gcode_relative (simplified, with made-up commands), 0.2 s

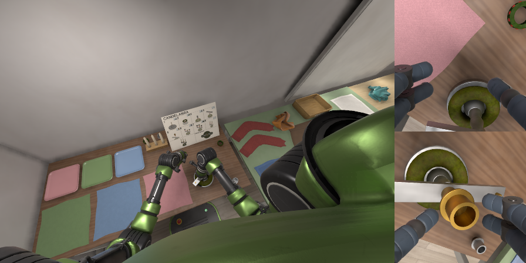R 333 -158 184, 21 -23 -95, 62 -72 31, 44, tips 0 -31 146, 12 30 147, -12 30 146. L 425 -33 167, 0 0 -100, 60 -80 0, 55, tips 0 37 145, 12 -36 146, -12 -35 146. Base. Head -20 58. Camera 97 -24 1073, 50 -18 -85, -34 -94 0

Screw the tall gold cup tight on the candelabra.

T1 G91 G1 X-0.3 Y-1.1 Z0.5 A-0.4 B0.0 C14.1 S44.3
T2 G91 G1 X0.0 Y0.0 Z0.0 A0.0 B0.0 C0.0 S55.5
